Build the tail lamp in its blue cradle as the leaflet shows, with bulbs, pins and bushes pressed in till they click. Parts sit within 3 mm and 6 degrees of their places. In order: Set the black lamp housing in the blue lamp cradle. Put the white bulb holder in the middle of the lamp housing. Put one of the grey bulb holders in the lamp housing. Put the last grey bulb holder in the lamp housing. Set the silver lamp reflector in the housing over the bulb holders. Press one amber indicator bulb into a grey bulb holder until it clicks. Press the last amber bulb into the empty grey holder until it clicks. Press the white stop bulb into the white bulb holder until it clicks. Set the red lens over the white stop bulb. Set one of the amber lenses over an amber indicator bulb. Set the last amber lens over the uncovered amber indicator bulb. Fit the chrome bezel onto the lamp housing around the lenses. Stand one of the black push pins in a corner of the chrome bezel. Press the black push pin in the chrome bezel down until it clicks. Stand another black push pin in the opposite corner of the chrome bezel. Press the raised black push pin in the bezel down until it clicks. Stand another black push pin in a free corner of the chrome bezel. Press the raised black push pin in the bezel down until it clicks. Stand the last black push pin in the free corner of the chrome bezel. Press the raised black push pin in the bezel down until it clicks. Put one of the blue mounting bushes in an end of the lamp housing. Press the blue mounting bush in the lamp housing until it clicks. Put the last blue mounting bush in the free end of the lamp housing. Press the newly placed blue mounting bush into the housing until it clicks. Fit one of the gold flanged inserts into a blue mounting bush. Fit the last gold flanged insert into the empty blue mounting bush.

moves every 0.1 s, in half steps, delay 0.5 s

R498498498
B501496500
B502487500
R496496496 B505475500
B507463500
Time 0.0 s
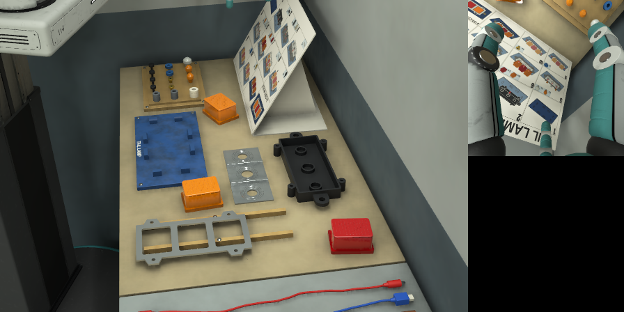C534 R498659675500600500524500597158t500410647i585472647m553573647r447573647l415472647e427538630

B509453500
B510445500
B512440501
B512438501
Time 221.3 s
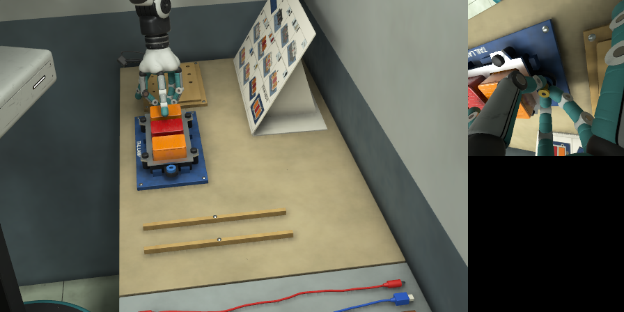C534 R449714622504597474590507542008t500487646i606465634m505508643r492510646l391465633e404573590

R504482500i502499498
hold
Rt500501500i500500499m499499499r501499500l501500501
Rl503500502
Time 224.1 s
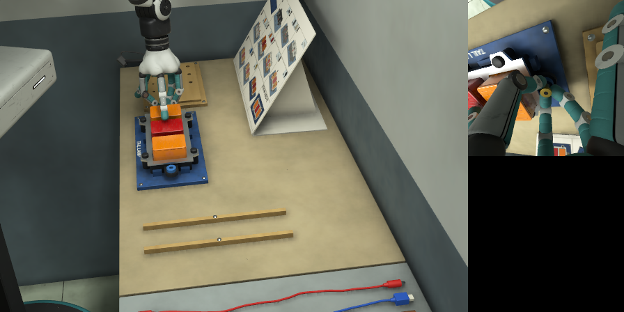C534 R449713621503598481590506543009t500487646i607465634m508510646r492510646l392465634e404571588

R498488498
Rt500501500i502499498r501499500
Rl502500501
Ri501499499l502501502
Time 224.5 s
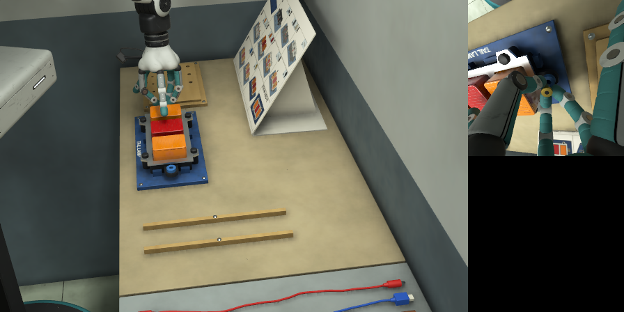C534 R449710621503598480590506543010t500487646i609465632m508511646r492510646l391465632e403569587

R498500500
R500510498496500500500l501500501
R502518496494500500500
R502522496i501500499r500501500l499500500
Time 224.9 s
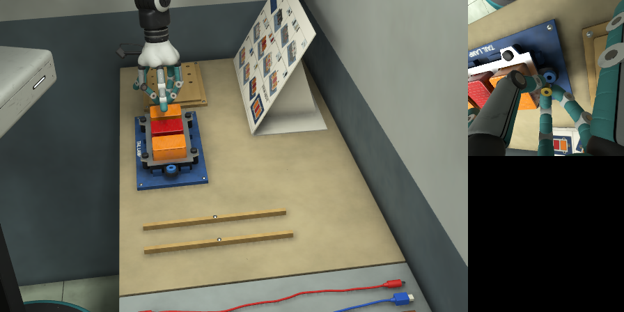C534 R449708621503598480590506542011t500486646i608465633m508511646r492511646l391465632e402568586

R500518496l499500499
R498510496i502500498l499500499
R498502498l499499499
R498502500
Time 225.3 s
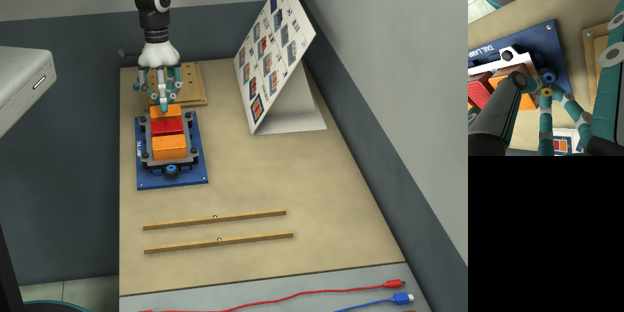C534 R449710621503598478590507542010t500487646i609464633m508511646r493510646l393465634e403570587

R498502502t500499500
R496502500l499500499
R496504498
R498506496
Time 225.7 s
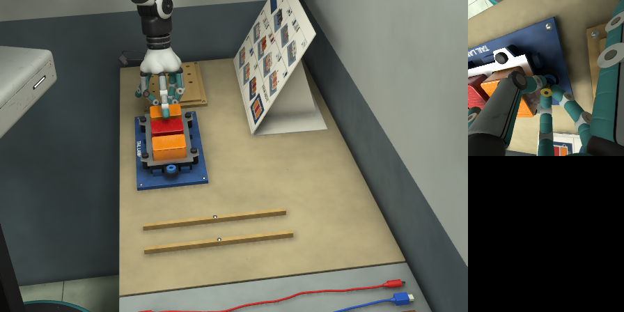C534 R450713620503597478590507542010t500487646i608465634m508510646r492511646l392465633e404571588

R498508496t500501500r501499500l501500500
R496508496t500502499i503499498l502501502
Ri502499498l503501502
Rm502502502l502501502
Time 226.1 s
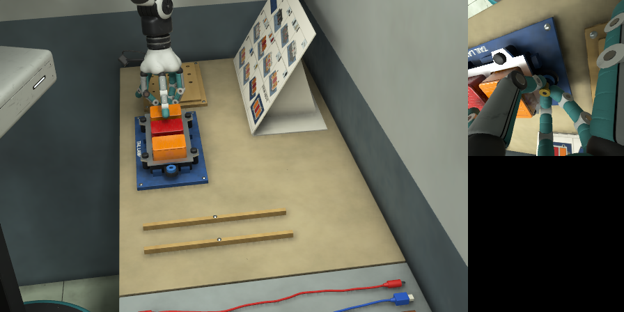C534 R450713621503597478590507542010t500486646i607465634m506509645r492511646l391464632e404572589

Rt500501500
Ri498500501
R496498494i499501501
R494488494l499499499
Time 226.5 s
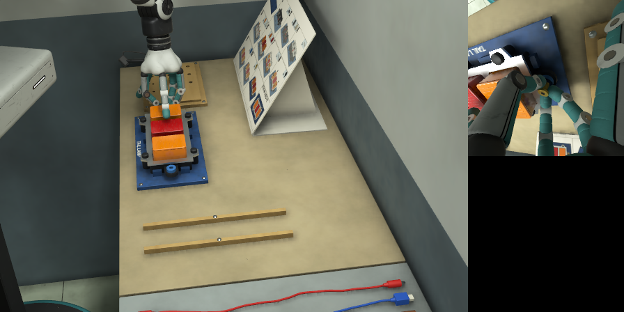C534 R450714621503598478590507542008t500487646i608465633m505508644r492511647l391465633e405572589

R496482496t500499500i501500499
R498476498t500499500m501502501r500500499l498499499
R496476498i501499499
R496480498l499500499
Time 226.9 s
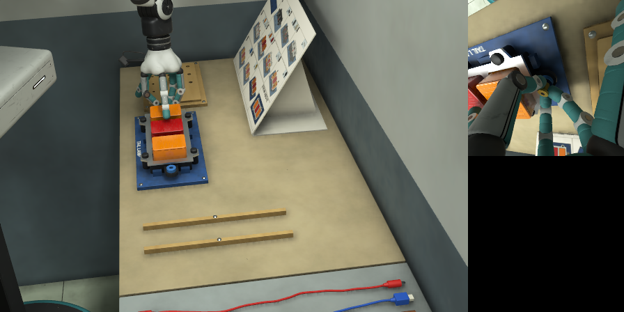C534 R450714621503598478590507542008t500487646i608465633m505508644r492511647l393465634e404572589

R498486498l499500499
R498494498t500501500m500499500r501499500l500500499
Ri498501501l501501501
Ri498501502l502501502
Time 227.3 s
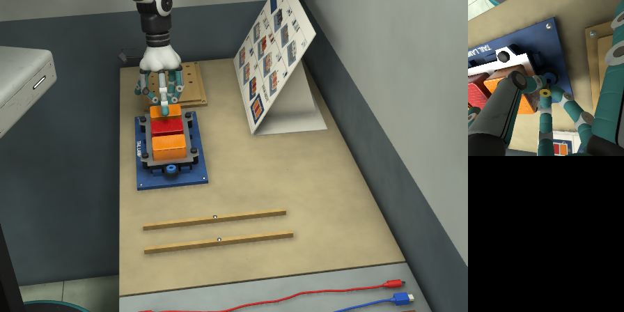C534 R450710621503597478590507542010t500487646i608465633m507510646r492511646l392465633e403570588

R498500500i498501502l502501502
R496510500498500500500i499500501
R494522500496500498500i499500500m500501500r500501500l500499500
R496524500i501500499
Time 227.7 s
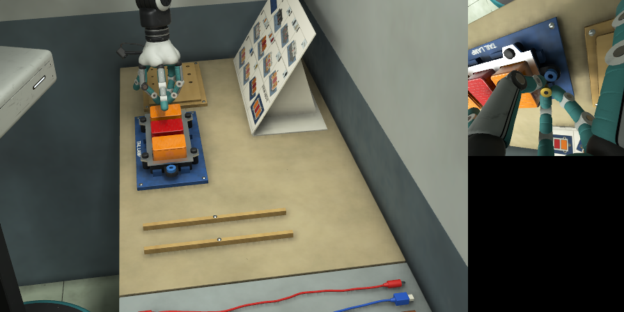C534 R449708620503597478590507542011t500487646i609464632m508511646r492511646l391464632e402568586

R496520500498500500500t500499500l499499499
R496512498i502499498l499500499
Ri502499499
R496504498t500501500
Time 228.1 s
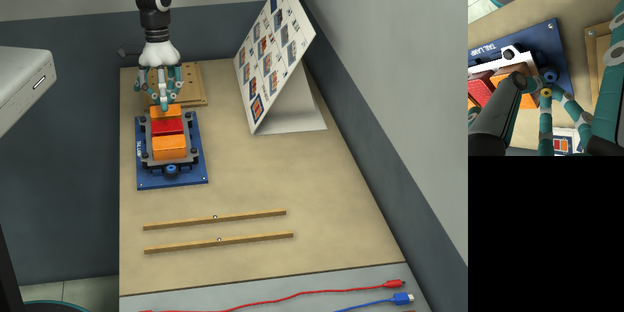C534 R449709621503597477590507542009t500487646i607465634m508510646r493510646l393465634e403569587

R496504500i499500501m501500501r501499500
Ri499500500l501501501
R496506496l502501502
R496508496
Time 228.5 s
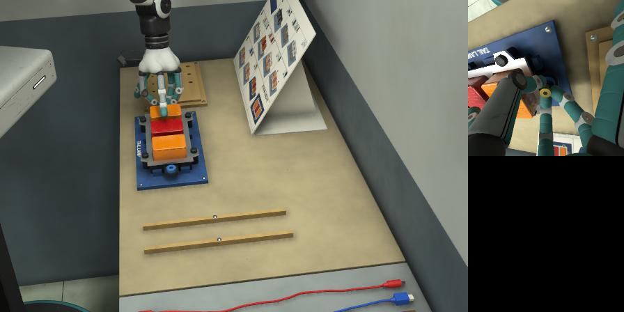C534 R449713621503597475590508542010t500486646i608465633m507510645r492511646l392464633e404572590

R496510494m503502502r501500500l501500501
Ri505499496
R494510494m503502503l499500499
hold
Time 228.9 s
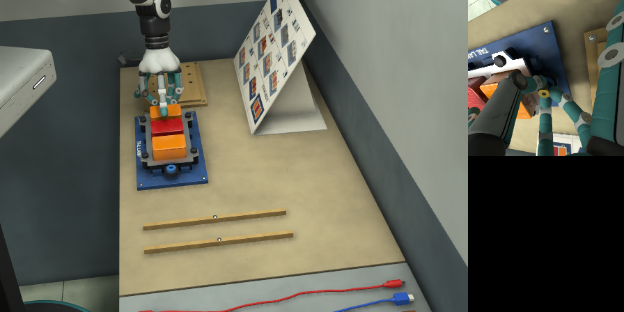C534 R449713621503597475590507542008t500487646i607465634m505509644r492511646l391465633e404572590

Ri503499497l498499498
R494508492
R494500492
R494492492l499500499
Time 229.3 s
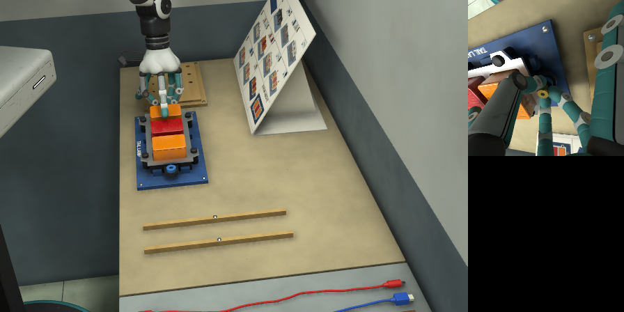C534 R449714622504597476590507542007t500487646i606465636m505508643r491510646l393465634e404573590

R496484494t500499500m503503502r501501500
R498480498l499500499
R500476500
R500478500
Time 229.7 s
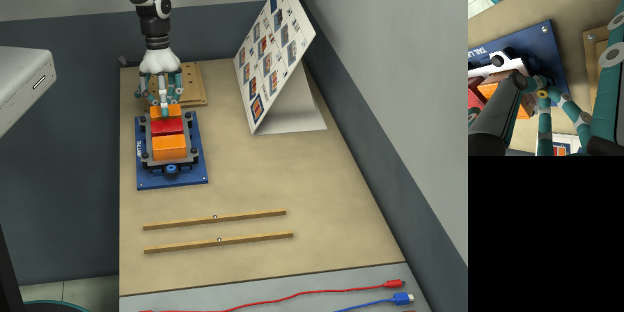C534 R449714622504597476590507542007t500487646i609465633m504508643r491509646l391465633e404573590

hold
R498494498
hold
hold
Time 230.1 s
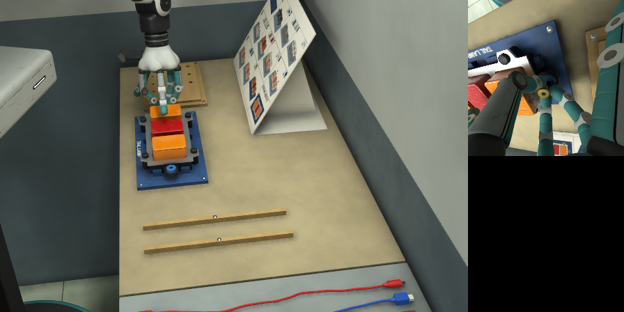C534 R449710621503597475590508542011t500486646i608465634m508511646r492511647l390464632e403570588

R498508500508500500500
R496518502514500501500
R498520502
R498516500
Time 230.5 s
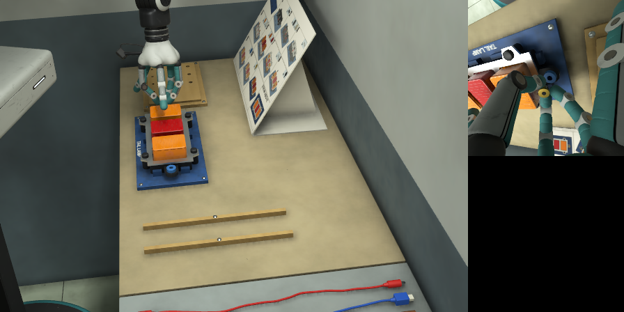C534 R449708621503597475590508542011t500486646i608465634m508511646r492511647l390464632e402570588

R498508500
hold
hold
R498500498
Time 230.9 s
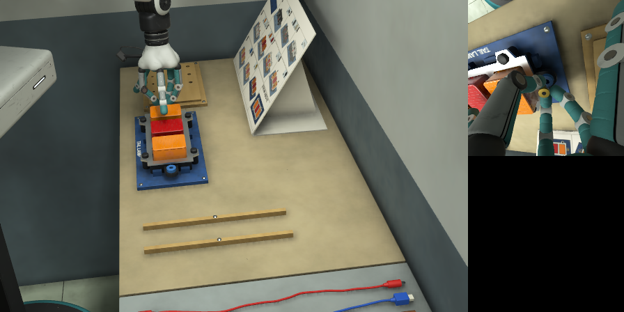C534 R449711622503598481590506542011t500486646i608465634m508511646r492511647l390464631e403569587

hold
R498502500
R498502500
R498502498
R498502498
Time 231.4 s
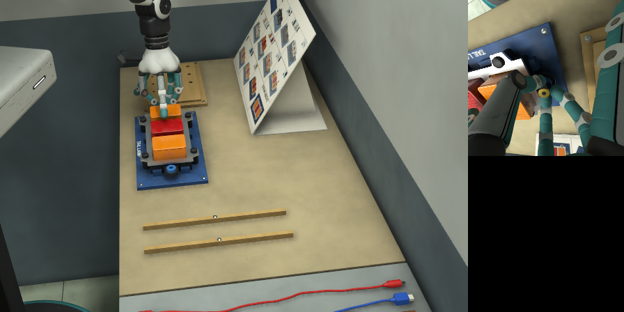C534 R449713622503598481590506543011t500486646i608465634m508511646r492511647l390464631e404571588

hold
hold
Ri504499496r500501500
Rt500499500m501501500l499500499
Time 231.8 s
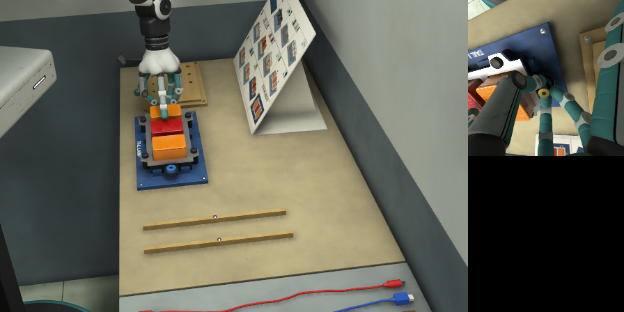C534 R449713622503598481590506543011t500486646i608465634m508511646r492511646l390464631e404571588

Rt500498500m502502500r499503500l498499498
Rt500497501i507498494m502503501r498503501l497499498
Rt500497500r498504501
hold
